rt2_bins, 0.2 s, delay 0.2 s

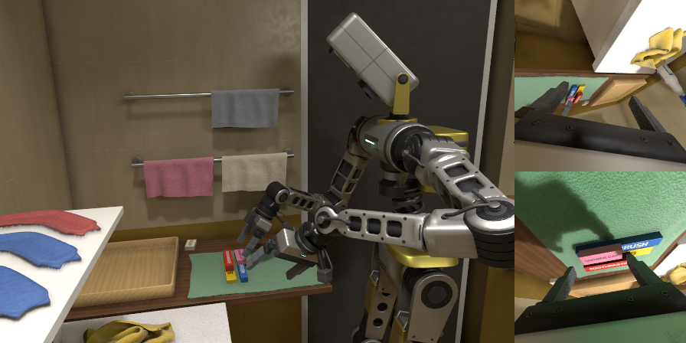R 487 -91 64, 56 10 -82, -19 98 -2, 92. L 409 239 154, 61 -38 -70, 79 41 46, 110. Base. Camera 438 1022 571, 0 -97 -23, -100 1 -3

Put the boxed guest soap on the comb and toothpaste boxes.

0 131 126 130 115 133 148 57 128 128 128 128 128 128 0 128 128 128
